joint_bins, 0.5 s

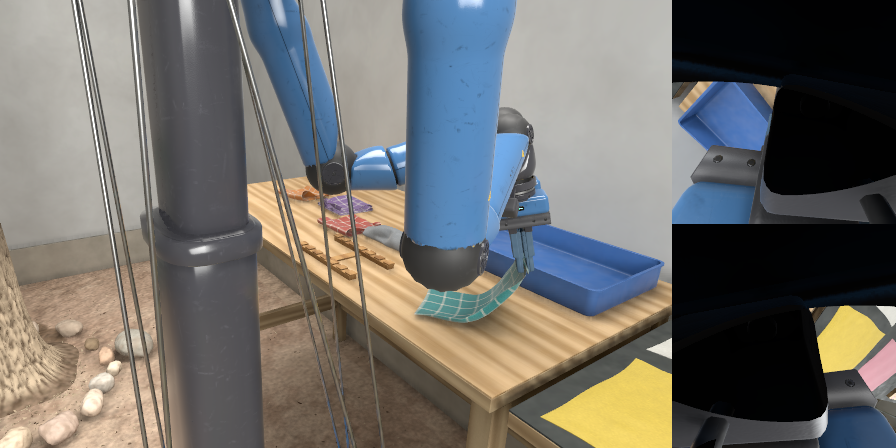R joints -27 -2 116 -14 -108 -21, 411 -103 141, 18 -17 -97, 66 -71 25, 5. L joints -29 13 97 6 -96 -107, 486 -37 141, 16 -20 -97, -66 71 -25, 5. Torso joints 766. Base. Camera -299 -580 478, 52 79 -32, 84 -55 1

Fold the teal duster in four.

115 129 148 105 117 112 0 131 117 163 130 124 144 0 128 128 128 128
